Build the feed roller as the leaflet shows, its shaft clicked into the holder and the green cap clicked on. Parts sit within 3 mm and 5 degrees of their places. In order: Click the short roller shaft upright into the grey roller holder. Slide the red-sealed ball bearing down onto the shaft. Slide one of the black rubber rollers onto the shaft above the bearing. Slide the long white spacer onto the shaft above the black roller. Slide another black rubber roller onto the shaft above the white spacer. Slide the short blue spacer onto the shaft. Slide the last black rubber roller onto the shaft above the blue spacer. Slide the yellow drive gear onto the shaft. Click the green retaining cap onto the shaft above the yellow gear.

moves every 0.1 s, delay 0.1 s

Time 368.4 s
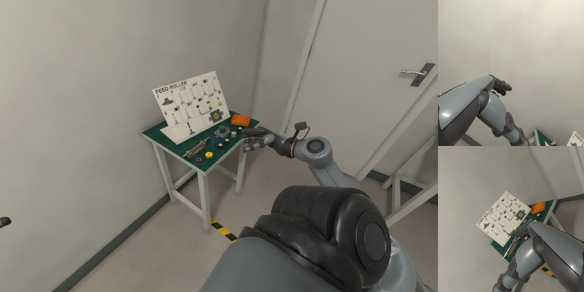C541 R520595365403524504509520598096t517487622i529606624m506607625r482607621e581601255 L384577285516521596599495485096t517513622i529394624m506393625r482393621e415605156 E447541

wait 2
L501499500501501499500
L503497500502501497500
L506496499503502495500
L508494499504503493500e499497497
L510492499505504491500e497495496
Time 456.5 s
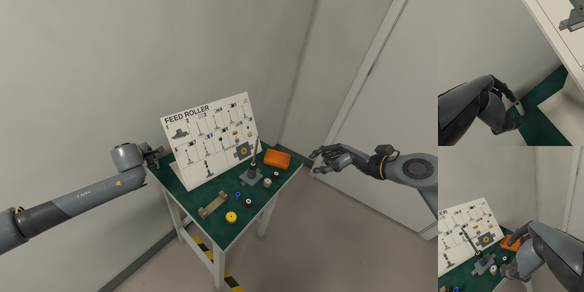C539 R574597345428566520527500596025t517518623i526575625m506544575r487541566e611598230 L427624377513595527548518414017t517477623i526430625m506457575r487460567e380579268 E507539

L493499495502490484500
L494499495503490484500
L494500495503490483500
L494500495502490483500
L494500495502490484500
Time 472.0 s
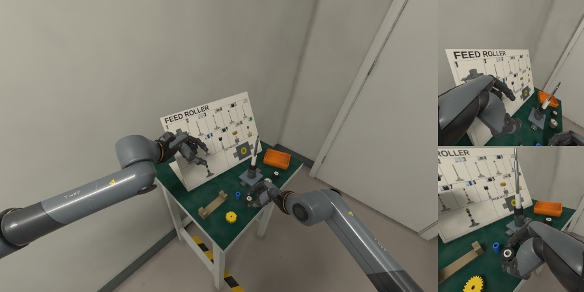C539 R525633338435576508523510597012t516526623i525566625m506544567r487541559e597611235 L483596354574566506508500400024t516482623i526426625m506456575r487460566e381580268 E507539

R509457520m500501498r500501498e502491527
R510454524500501500500e502487532
R511453526e503484534
R512451526e502481535
R512451525e501480534
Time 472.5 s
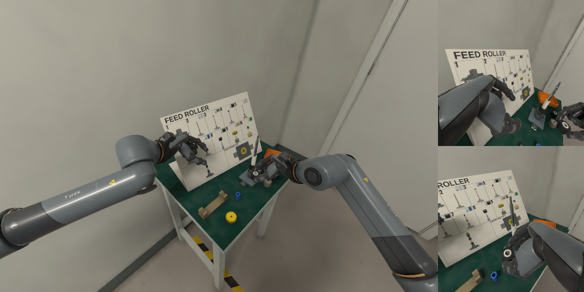C539 R530610349436576509524509597013t516526623i525566625m506545564r486542556e599605250 L483596354574566506508500400024t516482623i526426625m506456575r487460566e381581268 E507539

R512450526e499477534
R512453526500501500500e498476533
R512460526e497478529
R511470524
R509482520501501500500 L500499500
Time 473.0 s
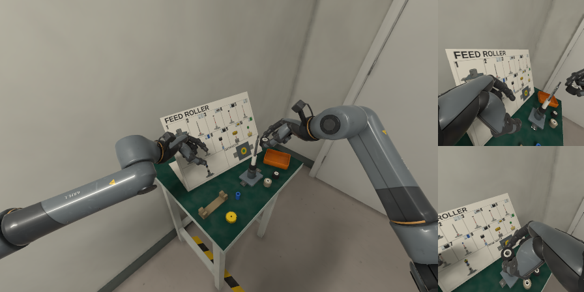C539 R537585363436576509525510596013t516526623i525566625m506545564r486542556e599593268 L483596354574566506508500400024t516482623i526426625m506456575r487460566e381580268 E507539

R507493514
R503498508
hold
R500500500
hold
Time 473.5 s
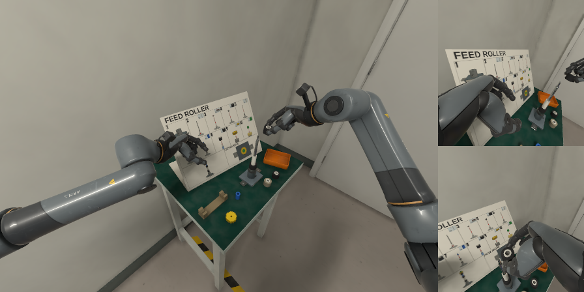C539 R539580369436576510526509596013t516526623i525566625m506545564r486542556e597589273 L483596354574566506508500400024t516482623i526426625m506456575r487460566e381580268 E507539

hold
hold
R496501500499500500500
R492502501
R488502502498500501500
R485502502
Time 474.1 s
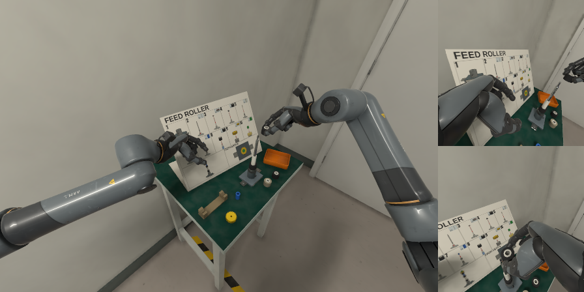C539 R538581370436576509526510596013t516526623i525566625m506545564r486542556e597589273 L483596354574566506508500400024t516482623i526426625m506456575r487460566e381580268 E507539

R487502502499500500500
R491503501499500500500
R496504500
R499507500
R500511500e497507497
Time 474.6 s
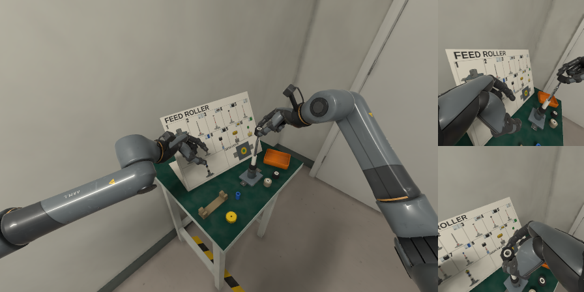C539 R532582370435576507526513596013t516526623i525566625m506545564r486542556e595589275 L483596354574566506508500400024t516482623i526426625m506456575r487460566e381580268 E507539

R500513500
R500516500
R501520500
R501528500
R500534500t503509498i499490497m500500499
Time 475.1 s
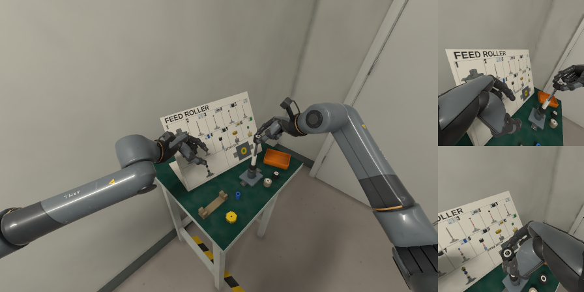C539 R533592370435576507526513596013t516526623i525566625m506545564r486542556e594593273 L483596354574566506508500400024t516482623i526426625m506456575r487460566e381580268 E507539

R500534500e496515489
R500528500e496513490
R500519499e497508493
R500513499
R500506500
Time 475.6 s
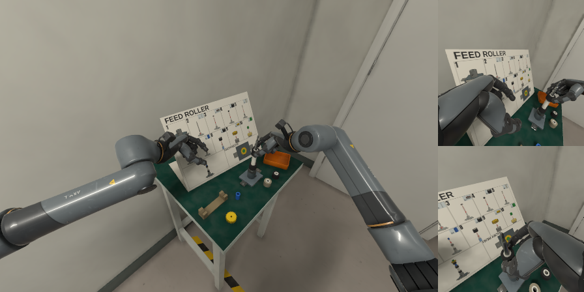C539 R532606370435576507525512596013t517526623i525566624m506545563r486542556e593599267 L483596354574566506508500400024t516482623i526426625m506456575r487460566e381581268 E507539

R500502500t501507498i499493498
Rt501502500i500498500
Rt500499500i500501500
Rt500499500i500501500
Rt500498500i500502500
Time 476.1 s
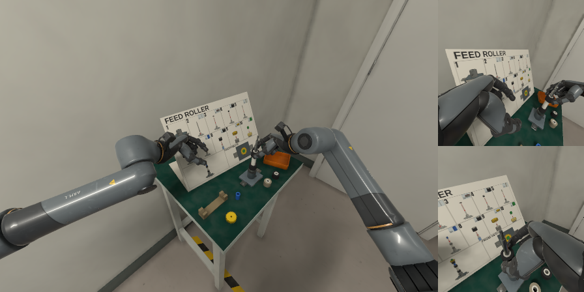C539 R532608370435576507525512596015t517524623i525567625m506545563r486542556e593600267 L483596354574566506508500400024t516482623i526426625m506456575r487460566e381581268 E507539

Rt500498500i500502500
Rt500495500i500506500m500500502r500499502
Rt500493500i501507500m500499506r500499505
Rm500500506r500500506
Ri500503500m500500506r500499506
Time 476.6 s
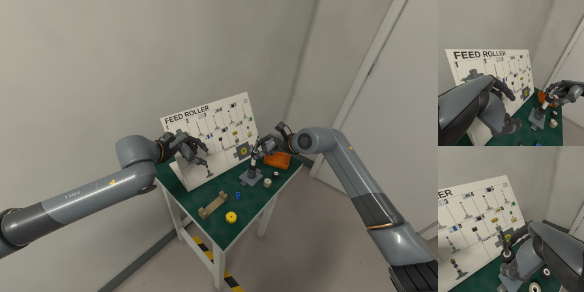C539 R532608370435576507525512596024t517519623i526574625m506544567r487541559e593600267 L483596354574566506508500400024t516482623i526426625m506456575r487460566e381581268 E507539

Rm500500506r500499505
Ri500501500r500499504
Rm500499504
Rm500500502
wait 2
R504497499
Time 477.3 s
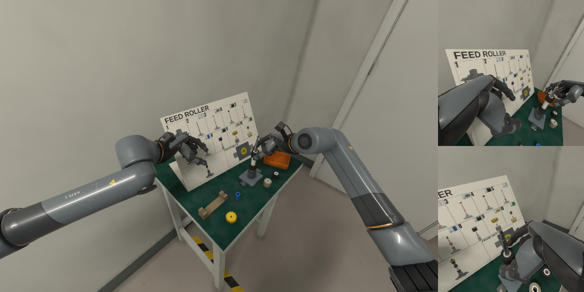C539 R532608370435576507525512596027t517516623i526576625m506544575r487541566e593600267 L483596354574566506508500400024t516482623i526426625m506456575r487460566e381581268 E507539

R509493498t500503500i500497500
R514488492t500505500i500495500
R516487484
R508495471500499501500t500504500i500496500
R497506461499498501500t500502500e510512471
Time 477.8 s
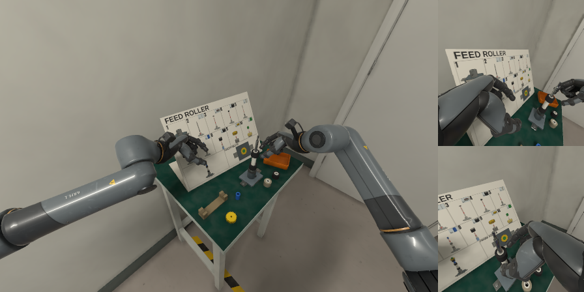C539 R538603367435576508526512596022t517520623i526572625m506544575r487541566e597599264 L483596354575566506508500400024t516482623i526426625m506456575r487460566e381581268 E507539

R489518459499498501500t500506499i499494499m500500498r500500499e506516468
R484527462500498501500t500499500i500499500m500499500r500500501e502517467
R482533468500498501500t500503499i500496499m500500499r500499500e499516469
R481536473499498501500t500499501i500502501m500500501r500500501e496515472
R483533478499498501500e495512477
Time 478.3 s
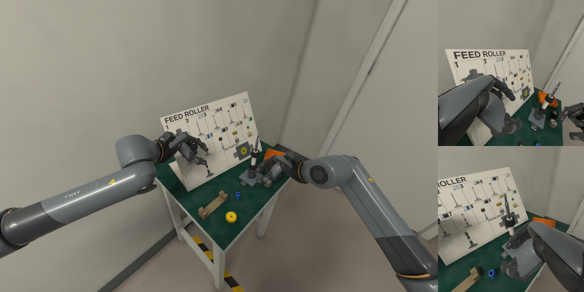C539 R532613347434575506523513597016t517523623i525567624m506543574r487540567e600606247 L483596354575566506508500400024t516482623i526426625m506456575r487460566e381580268 E507539

R486528482500498501500e495510481
R491520488i500501500
R494512492
R497505496
hold
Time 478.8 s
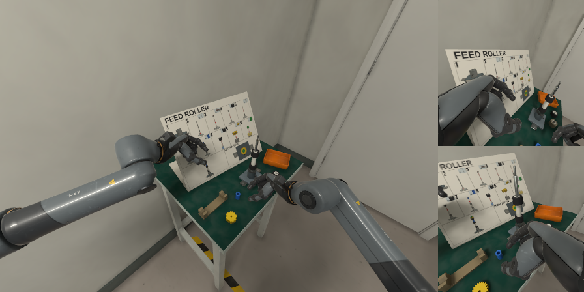C539 R526626338432574504520513597017t517523624i526569625m506544575r487540567e598611238 L483596354574566506508500400024t516482623i526426625m506456575r487460566e381580268 E507539

hold
hold
R498503502
R496507505
R492512509
R488515511
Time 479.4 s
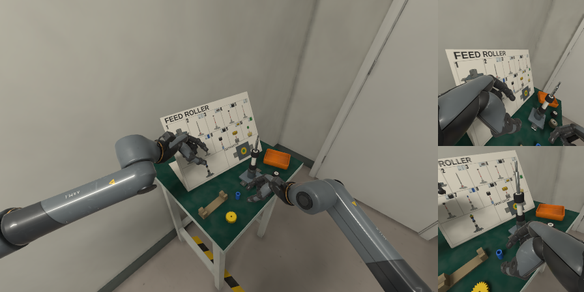C539 R524629339433574504520514597017t517523624i526569625m506544575r487540567e597611239 L483596354574566506508500400024t516482623i526426625m506456575r487460566e381580268 E507539

R488515509499500500500
R490514507
R490512505
R490511502t500505500i500497500e491506501
R492510501t500507500i500495500e491505499
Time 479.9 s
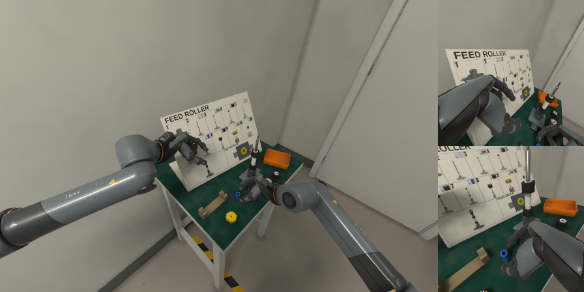C539 R518636343433574503520514597017t517523624i526569625m506544575r487540567e593613243 L483596354574566506508500400024t516482623i526426625m506456575r487460566e381580268 E507539

R493508500i500495500e494503499
R496504500t500506500i500494500
Rt500505500i500494500
Rt500505500i500494500
R500500500i500498500
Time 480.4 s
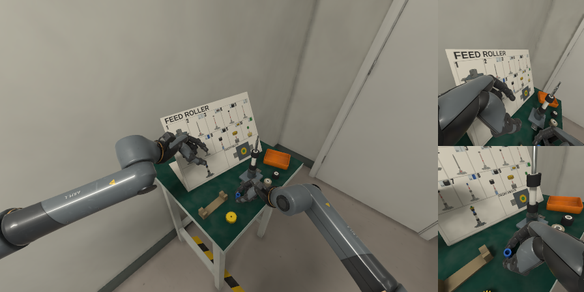C539 R516639343433574503520514597005t517532624i525562625m506544575r487540567e590615243 L483596354574566506508500400024t516482623i526426625m506456575r487460566e381581268 E507539

Rt501505498i500495498m500500499r500500499
Rt501508497i499492497m500500497r500500497
Rt501511496i499488495
Ri499489496m500500497r500500497
Rm500500497r500500497
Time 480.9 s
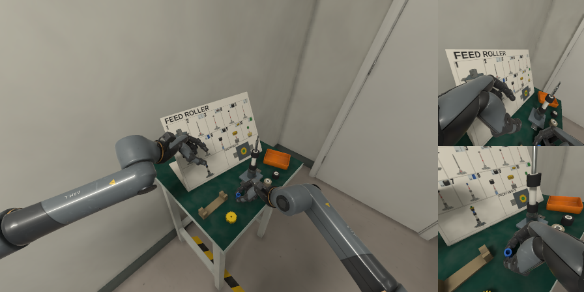C539 R516639343433574503520514597002t516533623i525560625m506544572r487541564e590615243 L483596354574566506508500400024t516482623i526426625m506456575r487460566e381581268 E507539

Rm500500497r500500497
Rt503509498i499491497m500500497r500500497
Rt503505499i500495499m500500497r500500497
R500499500t503504499m500500497r500501498
R500495500
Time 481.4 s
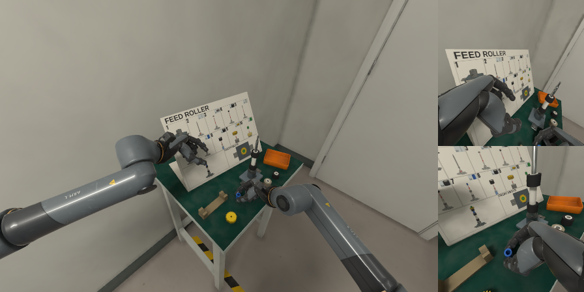C539 R516639343433574503520514597002t516533623i525560625m506544568r487541560e590615243 L483596354574566506508500400024t516482623i526426625m506456575r487460566e381581268 E507539

R501488500
R502480500t501505499m500500501r500500501
R504472500
R508465500e507494506
R513461500500502500500e508493506
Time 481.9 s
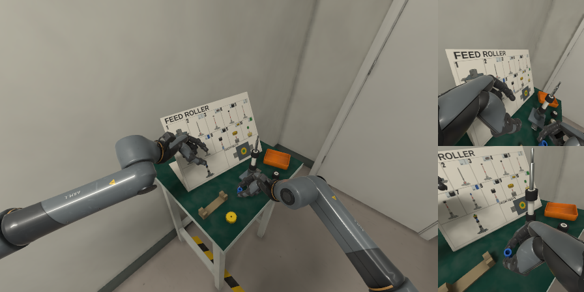C539 R516631344432574503520514597003t517532624i525560625m506544567r487541560e592613245 L483596354574566506508500400024t516482623i526426625m506456575r487460566e381581268 E507539

R516458501500503500500e510490509
R518455504500503500500t501506498e510487513
R519455510500502500500e508486518
R518457516500502500500t501507498i499493497m500500499r500500499e506485522
R519460523500503500500r500501499e504483526
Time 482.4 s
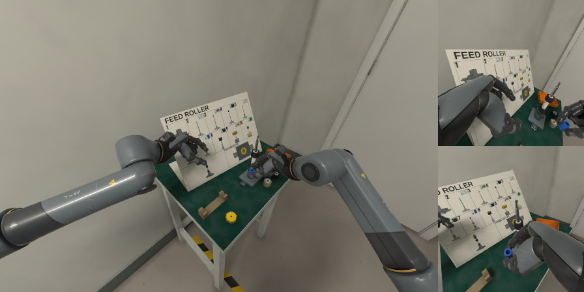C539 R525608346433574506524514596003t516533623i525560625m506544567r487541560e596607251 L483596354574566506508500400024t516482623i526426625m506456575r487460566e381580268 E507539

R518463528500503500500t502507499m500500498r500501498e501481529
R518465531500503500500t502505499i499495499m500500499r500500499e499480530
R516468531m500500501r500500501e498480528
R515471528500502500500e497481524
R512477522500502500500r500500501
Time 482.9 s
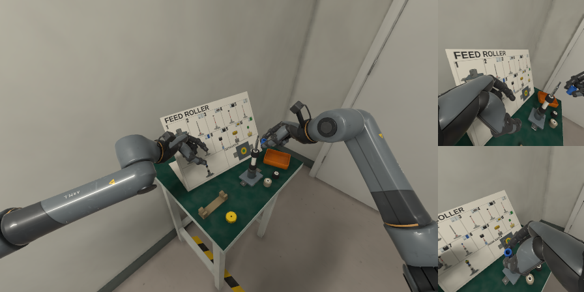C539 R535589361433574509529514595003t516533624i525561625m506544566r487542559e597597266 L483596354574566506508500400024t516482623i526426625m506456575r487460566e381580268 E507539

R508484516501502500500
R505490510
R503495504500501500500
R501498501
hold
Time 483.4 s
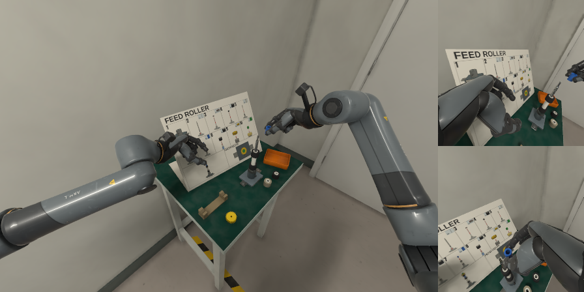C539 R539581369433574511531514594003t517533623i525561625m506544567r487542560e596591272 L483596354574566506508500400024t516482623i526426625m506456575r487460566e381580268 E507539

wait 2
R497501501
R493502502499500500500
R488502503498500500500
R485503503497500500500
R487503502
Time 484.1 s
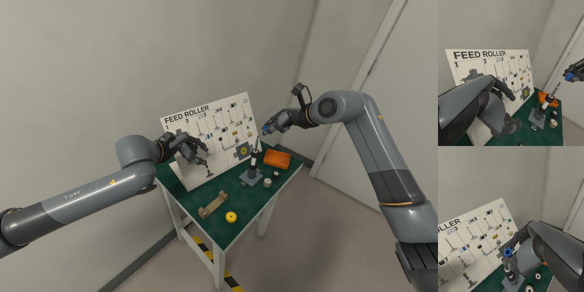C539 R537581369433574510531515594003t517533623i525561625m506544567r487542560e595591274 L483596354574566506508500400024t516482623i526426625m506456575r487460566e381580268 E507539

R491502501498500499500
R495504501
R498506501500500500500
R500509500
R501510499e498508496
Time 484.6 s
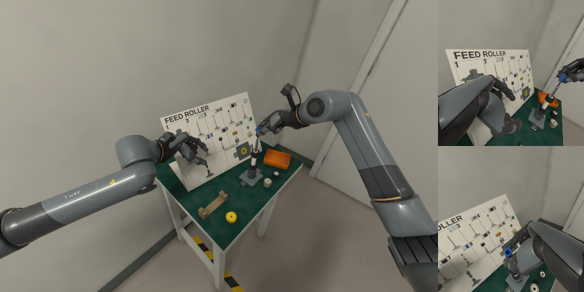C539 R532583370434575508532518593003t517533623i525561625m506544567r487542560e593590276 L483596354574566506508500400024t516482623i526426625m506456575r487460566e381580268 E507539

R501513500
R500516500
R500521500
R500524499
R500523500
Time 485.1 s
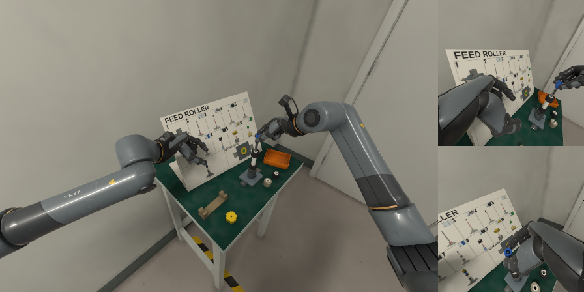C539 R532590370434574508531518593003t517533623i525561625m506544567r487542560e593594273 L483596354574566506508500400024t516482623i526426625m506456575r487460566e381580268 E507539

R500520500
R500516500
R500511500e497507496
R500505500
Rt502504499i500496498
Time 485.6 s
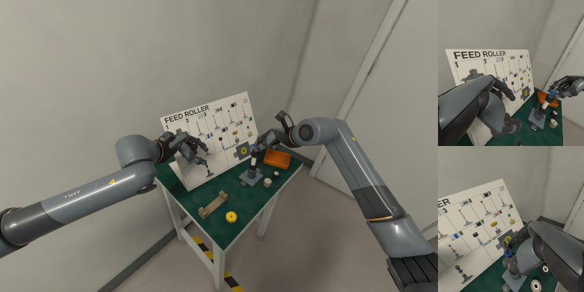C539 R532601370434574508531518593003t517533624i525560625m506544567r487542560e592598270 L483596354574566506508500400024t516482623i526426625m506456575r487460566e381580268 E507539

Rt501501500i500498500
Rt500499500i500501500
Ri500501500
Rt500498500i500502500
Rt500498500i500503500
Rt500494500i501506500m500500501r500500501
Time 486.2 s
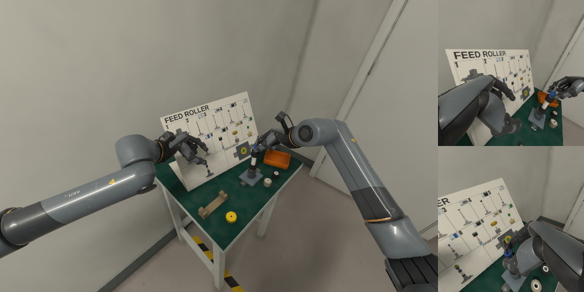C539 R532602370434574508531518593006t517531624i525562625m506544567r487542560e592598269 L483596354574566506508500400024t516482623i526426625m506456575r487460566e381580268 E507539

Rt500493500i501507500m500500504r500499504
Rm500500506r500499505
Rr500499505
Rm500500504
Rr500499502
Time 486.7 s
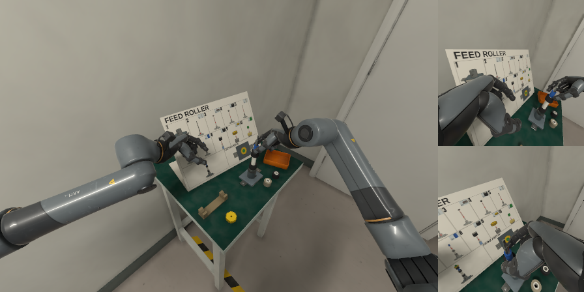C539 R532602370434574508531518593017t517524624i526570625m506544573r487541564e592598269 L483596354574566506508500400024t516482623i526426625m506456575r487460566e381580268 E507539

hold
Rr500500501
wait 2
R504497500
R509493499
R518491498
R525493496t500498500i500501500
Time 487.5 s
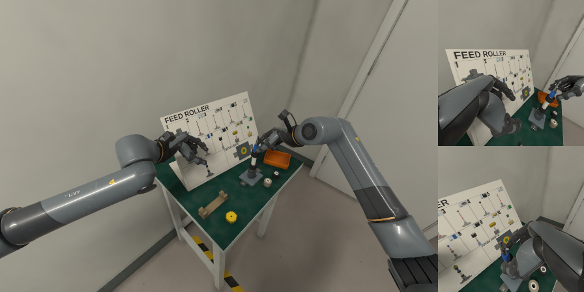C539 R535600370434574508531518593017t517523624i526570625m506544575r487540567e593598269 L483596354574566506508500400024t516482623i526426625m506456575r487460566e381580268 E507539

R530506494501502500500t500493500i501506500
R531521492503503500500e509512474
R532531490503504500500e507517468
R531536490503504500500e506516467
R530537490503504500500e505514468
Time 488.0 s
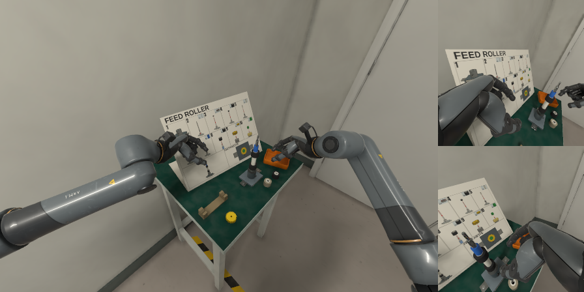C539 R551609366434574514536515592026t517517624i526576625m506544575r487540567e598601259 L483596354574566506508500400024t516482623i526426625m506456575r487460566e381580268 E507539

R530536491503504500500e503512470
R526532492502503500500e501510475
R521526493502503500500
R515518495
R509512497501501500500
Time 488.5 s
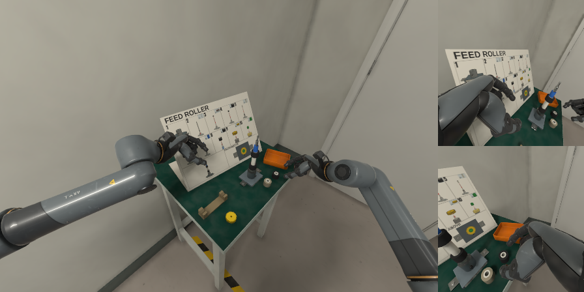C539 R564625362435573521541511590027t517517624i526576625m506544575r487540567e599607245 L483596354574566506508500400024t516482623i526426625m506456575r487460566e381580268 E507539

R504506499
hold
hold
R500499500
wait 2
R499503503
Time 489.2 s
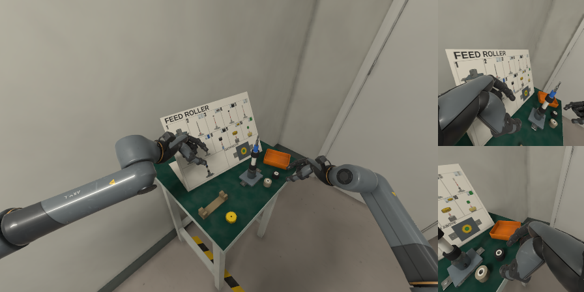C539 R566627362435573522542510590027t517517624i526576625m506544575r487540567e600608242 L483596354574566506508500400024t516482623i526426625m506456575r487460566e381580268 E507539

R497506506
R494511511
R492515514
R492515513
R492513510
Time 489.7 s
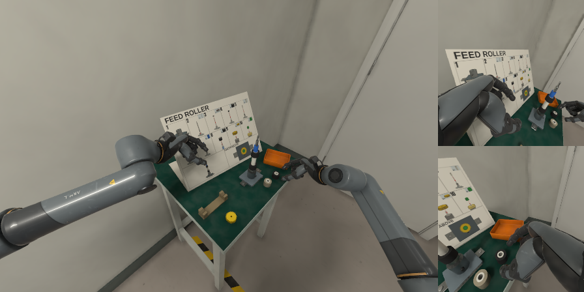C539 R563633367435573521541510590027t517517624i526576625m506544575r487540567e597608246 L483596354574566506508500400024t516482623i526426625m506456575r487460566e381580268 E507539

R492511507
R491511505t500505500i499496500
R492510504t500507500i499494500
R494508503i499493500
R496504501t500505500i499493500e495504500
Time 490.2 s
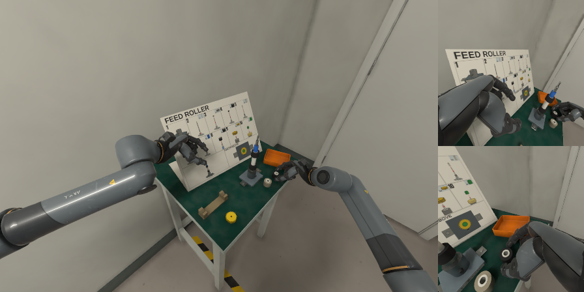C539 R559639370435573522541510590020t517521624i526572625m506544575r487540567e594610250 L483596354574566506508500400024t516482623i526426625m506456575r487460566e381580268 E507539

Rt500504500i499493500
Rt500504500i499493500
Rt500501500i500496499
Rt501505499i500494498m500500499r500500499
Rt501509498i499490497m500500497r500500497
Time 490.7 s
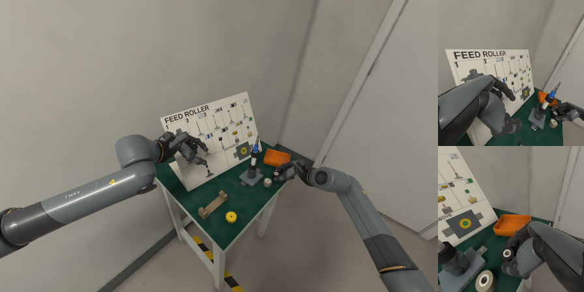C539 R558639370435573522542510590015t516524624i525566626m506544575r487540567e593611250 L483596354574566506508500400024t516482623i526426625m506456575r487460566e381580268 E507539

Rt501512497i499489497
Rm500500497r500500497
Rt502512497i499488496m500500497r500500497
Rm500500497r500500497
Rm500500497r500500497
hold
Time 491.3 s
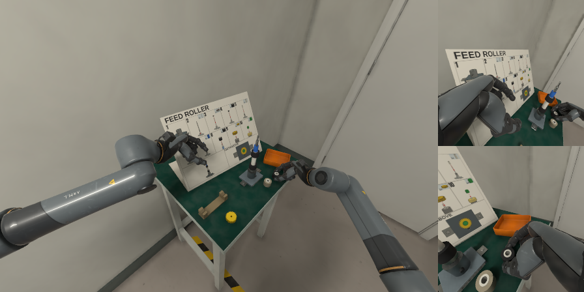C539 R558639370435573522542510590013t516525623i525564625m506544570r487540562e593611250 L483596354574566506508500400024t516482623i526426625m506456575r487460566e381580268 E507539

R500499500i499489497m500500497r500501497
R500494500
R500488500
R498479500m500500497r500501498
R496472500
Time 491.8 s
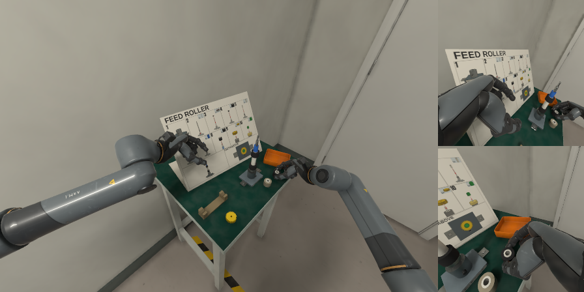C539 R558636370435573522542510590013t516525623i525565625m506544566r487541558e593610250 L483596354574566506508500400024t516482623i526426625m506456575r487460566e381580268 E507539

R492465500500498500500e504493508
R488461499500496500500e503492511
R484457499500495500500e504489514
R483453500500495500500e504487518
R482451500500495500500e503485520
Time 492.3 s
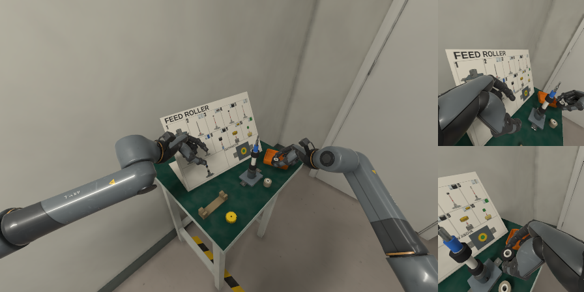C539 R552616370434573518537510592013t516525623i525565625m506544563r487542557e596606255 L483596354574566506508500400024t516482623i526426625m506456575r487460566e381580268 E507539

R482451499500495500500e502484521
R482452499500495501500e501483522
R483453499500495501500e500482522
R485460499500495500500e498483520
R487466500500496500500e497485518
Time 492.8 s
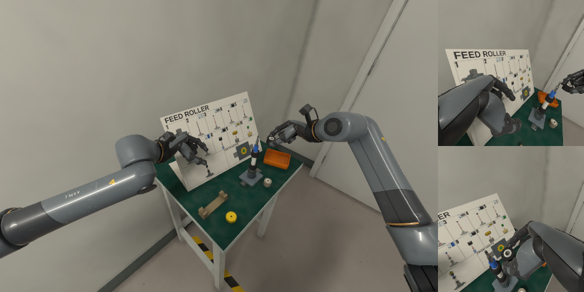C539 R544592370433573513530510595013t516525623i525565625m506544563r487542557e597597266 L483596354574566506508500400024t516482623i526426625m506456575r487460566e381580268 E507539

R491476500e497490513
R494485500500498500500
R497493500
hold
hold
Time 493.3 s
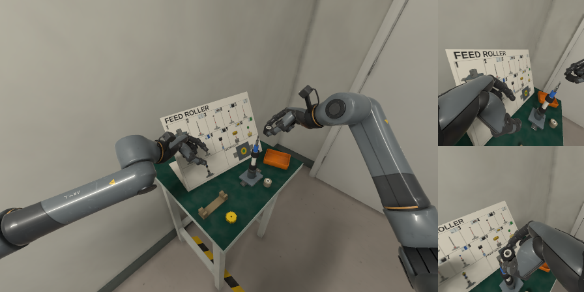C539 R540581369432573510525510596013t516525623i525565625m506544563r487542557e596592272 L483596354574566506508500400024t516482623i526426625m506456575r487460566e381580268 E507539

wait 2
R497500500499500500500
R493501501
R488502502499500500500
R485503502498500499500
R486503502
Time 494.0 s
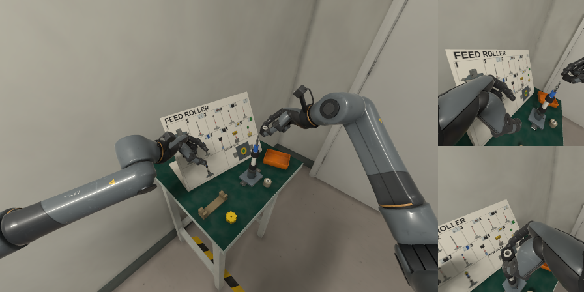C539 R537582370432573509525511596013t516525623i525565625m506544563r487542557e595592273 L483596354574566506508500400024t516482623i526426625m506456575r487460566e381580268 E507539

R490503501t504511498m500501500r500501500
R495504501
R499505500
R501508500
R500510500
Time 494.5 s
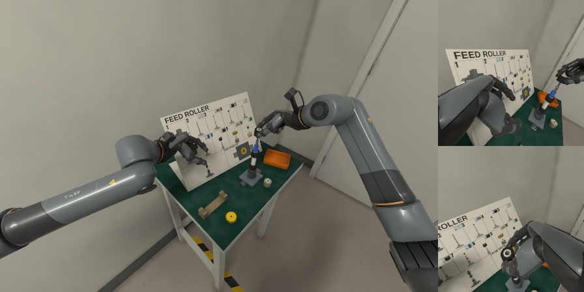C539 R532584370433574508525512596014t517525624i525565625m506545563r486543556e593592274 L483596354574566506508500400024t516482623i526426625m506456575r487460566e381580268 E507539

R500513500
R500515500e497509495
R500517499
R500517499t501512498
R500514500
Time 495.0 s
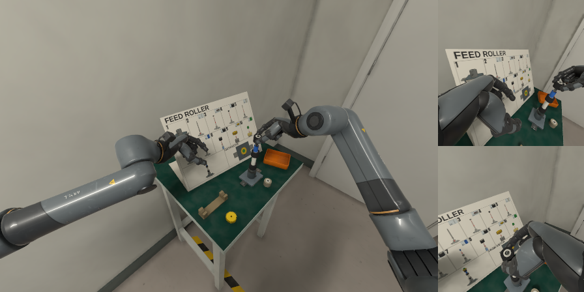C539 R532592370433574508525512596014t517525624i525565625m506545563r486543556e593595272 L483596354574566506508500400024t516482623i526426625m506456575r487460566e381580268 E507539

R500510500
hold
R500501500t502509498i499491497
Rt501503499i500497499
Rt500499500i500501500
Rt500499500i500501500
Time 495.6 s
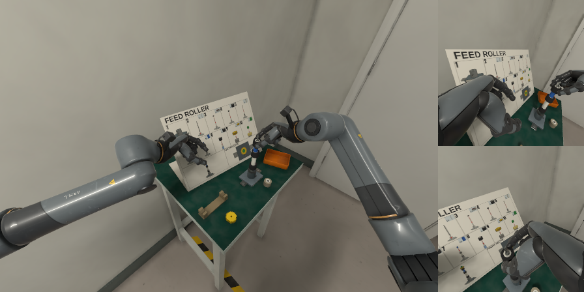C539 R532595370433574508525512596016t516524624i525566625m506545563r486543556e593597270 L483596354574566506508500400024t516482623i526426625m506456575r487460566e381580268 E507539

Rt500498500i500502500
Rt500498500i500502500
Rt500495500i500507500m500500502r500499502
Rt500492500i501509500m500499506r500499505
Rt501495500m500498507r500499505
Rm500499507r500499505
Rm500500506r500499505
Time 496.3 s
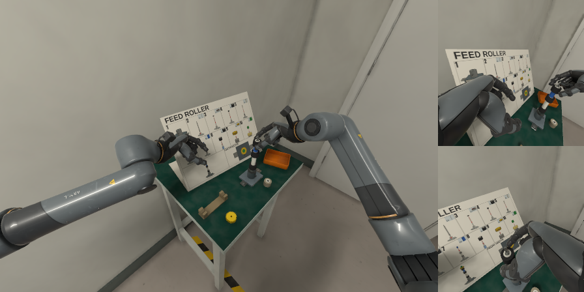C539 R532595370433574508525512596027t516516624i526575625m506544568r487542561e593597270 L483596354574566506508500400024t516482623i526426625m506456575r487460566e381580268 E507539

Rr500499504
Rr500499503
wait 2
Li500498501
Lt501507502i501491502
Lt501518501i502480501
